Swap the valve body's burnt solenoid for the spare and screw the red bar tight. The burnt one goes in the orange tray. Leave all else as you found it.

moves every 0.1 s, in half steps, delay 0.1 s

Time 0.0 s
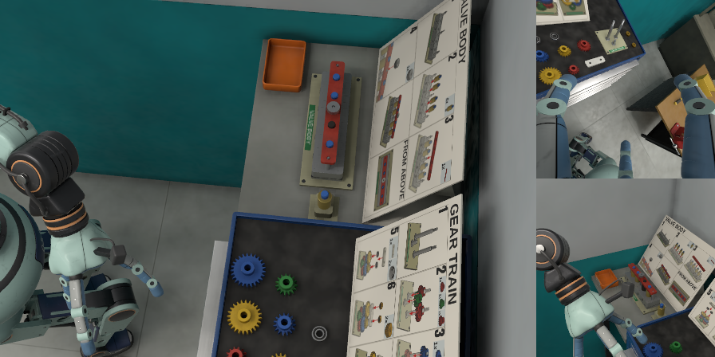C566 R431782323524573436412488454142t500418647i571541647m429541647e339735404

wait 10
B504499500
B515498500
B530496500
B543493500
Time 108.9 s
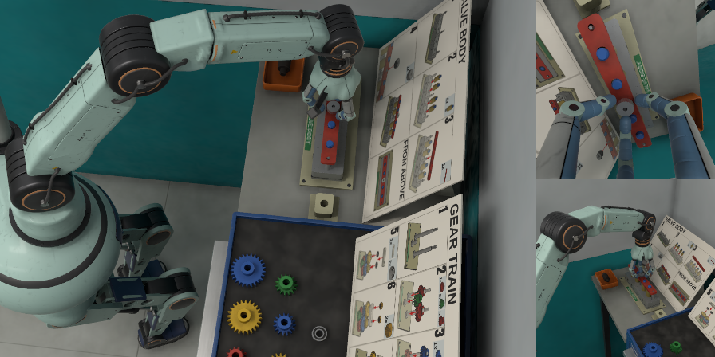C566 R521838443500600500438500579032t500476646i521512647m479512646e438757420

R500500500500398500500
R500500500500398500500
R500500500500422500500
R500500500499462498500
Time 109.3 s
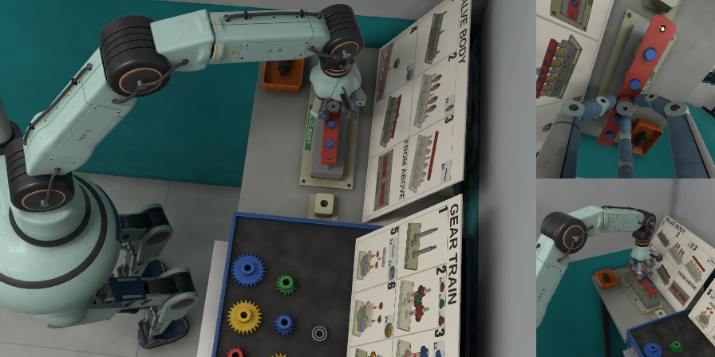C566 R521838443500600500401500512032t500476646i521512647m479512646e438757420

hold
R500500500500500500500
hold
Rt500505500i495498500m504498500
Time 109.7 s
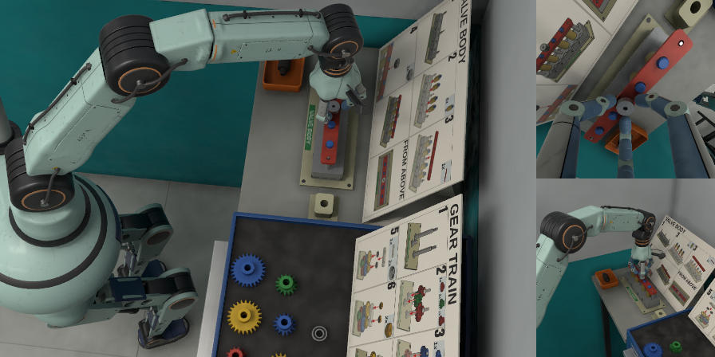C566 R521838443500600500400500496032t500476646i521512647m479512646e438757420

hold
Ri495498500m504498500
Rt500505500i495497500m504498500
Rt500499500i499499500m504498500
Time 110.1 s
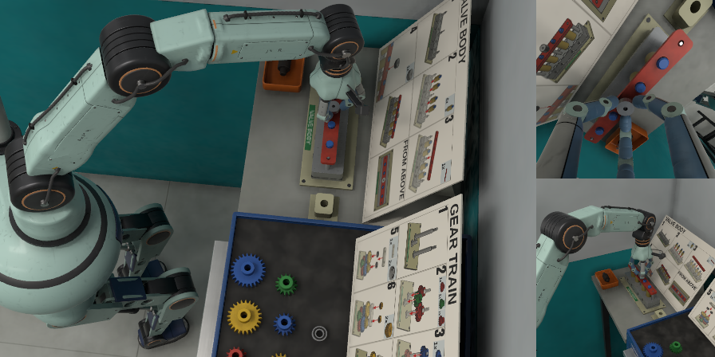C566 R521838443500600500400500496024t500480647i517510647m483510647e438757420

Rt500501499i498499499m501499499
Rt500506497i492495496m507496496
Rt500511496i487492493m511494494
R500500500500524500500
R500500500500570500500
R500500500500600500500i488494494m510493495
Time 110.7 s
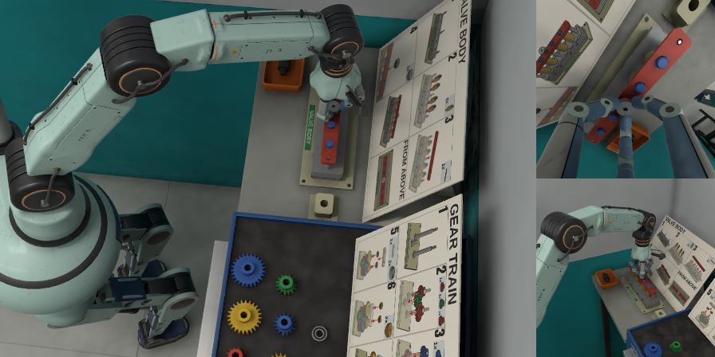C566 R521838443500600500400500503020t500482646i516509647m485509646e438757420

R500500500500608500500i487493493m511493494
R500500500500610500500t500511495i486493492m512492493
R500500500502610499500t500512494i484491491m514491492
R500500500502610499500m514490492
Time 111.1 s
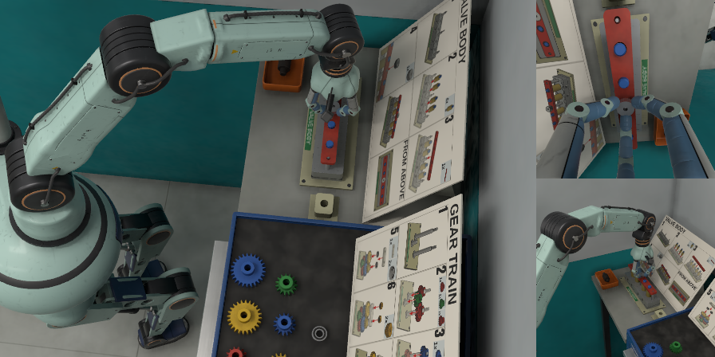C566 R521838443500600500432500573020t500482646i516509646m485509646e438757420

R500498500501610502500
R500498500501610502500i484491491
R500500500500610500500
R497500499502610499500
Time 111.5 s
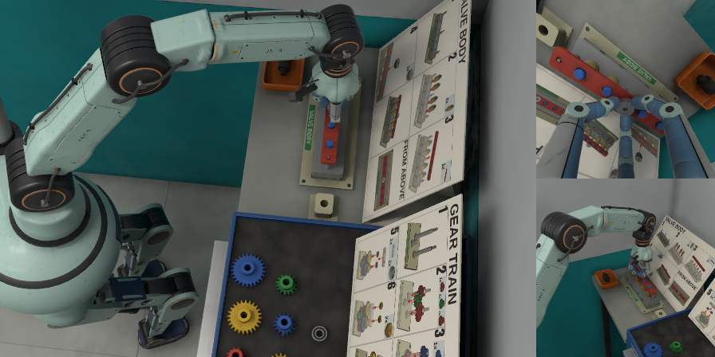C566 R521838443500600500509500600020t500482646i516509646m485509646e438757420

R498498501502610499500
R500498500500608500500
R500500500500608500500
R500500500502610499500
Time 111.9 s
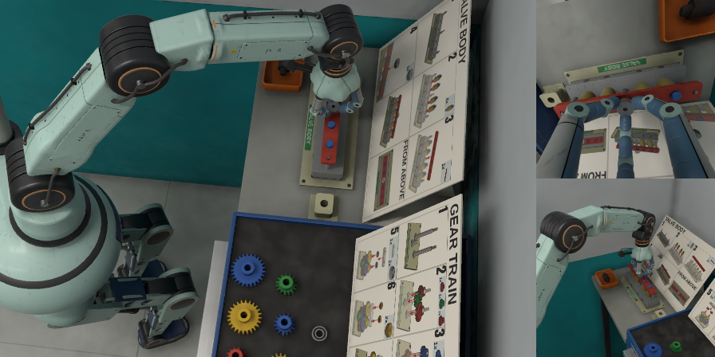C566 R521838443501600500579500561020t500482646i515509646m484509646e438757420

R500500500502612499500
R500500500500610500500
R498500501501610502500
R498500501502610499500
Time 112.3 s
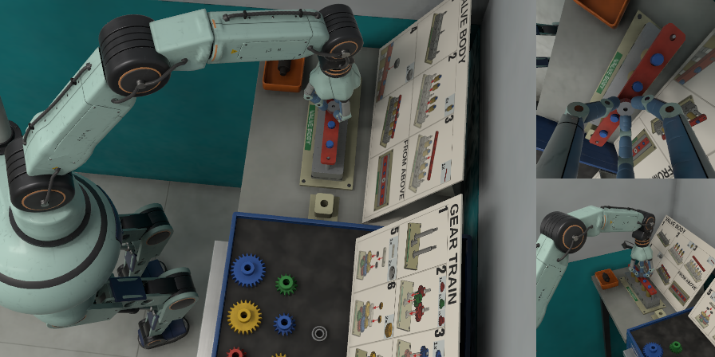C566 R521838443501600499598499482020t500482646i515509646m484509646e438757420

R500498500502610499500
R500498500500610500500
R500500500500612500500
R498500501500608500500
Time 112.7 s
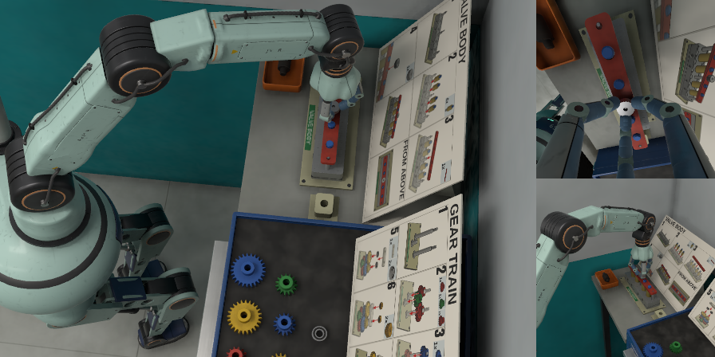C566 R521838443500600500552500415020t500482646i515509646m485509646e438757420

R498500501502608499500
R500500500502610499500
R500498500500612500500
R500500500500610500500
